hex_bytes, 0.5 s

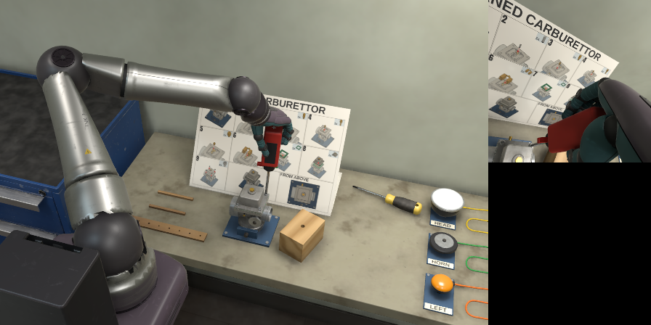R 49 828 1033, 0 100 0, 60 0 80, 33, tips -5 20 121, 21 63 123, 5 72 124, -12 78 121, -28 68 109. Base. Camera 1097, 0 65 76, 100 0 0

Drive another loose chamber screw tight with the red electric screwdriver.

7E97C47997DF82635CC9A7C77F17FE7F67EF7F480080080080D8087FF800800800800800800
